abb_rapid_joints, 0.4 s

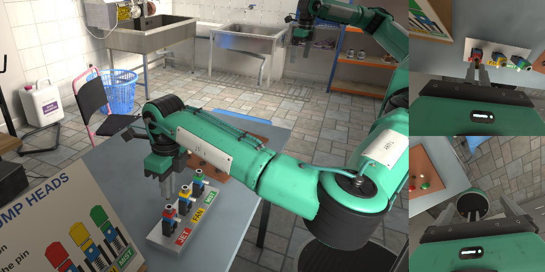R joints 112 39 -90 101 -70 100 -116, 549 -170 317, 0 0 -100, 0 -100 0, 110. L joints 93 91 -86 90 90 -96 15, 452 681 165, 0 -1 -100, 28 -96 1, 10. Torso joints 552. Camera 30 1045 642, 56 -66 -50, -75 -66 3
T_ROB_R: MoveAbsJ [112.4,39.5,-90.1,101.4,-70.1,100.2,-116.3], vmax, fine, tool0;
T_ROB_R: g_MoveTo 110.0;
T_ROB_L: MoveAbsJ [92.5,91.3,-86.1,89.7,90.1,-96.2,14.7], vmax, fine, tool0;
T_ROB_L: g_MoveTo 10.1;
Set_torso [552.3];

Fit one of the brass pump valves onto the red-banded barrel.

T_ROB_L: MoveAbsJ [91.0,91.7,-87.0,90.0,90.1,-93.4,14.6], vmax, fine, tool0;
T_ROB_L: g_MoveTo 8.2;
